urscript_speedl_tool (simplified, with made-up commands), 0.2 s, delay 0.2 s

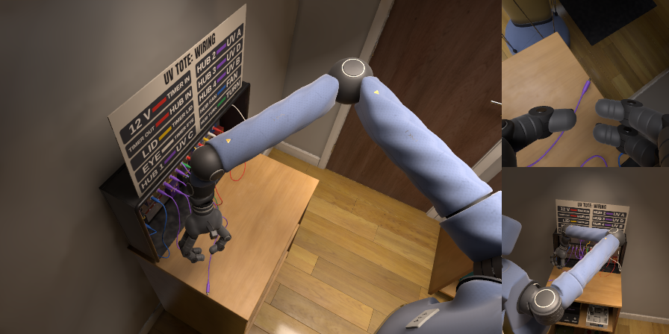R -72 977 399, 5 93 -37, -92 -11 -39, 19, tips 0 -21 159, 15 20 160, -15 20 160. Base. Camera 1132, 5 79 61, 100 -7 0

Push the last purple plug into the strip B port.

speedl(in_tool([0.000, -0.009, 0.267, -0.10, -0.03, 0.25]), a=5)
rq_move(224)
set_thumb([0.000, 0.000, 0.000])
set_index([0.000, 0.000, 0.000])
set_middle([0.000, 0.000, 0.000])
set_base([0.000, 0.000, 0.00])
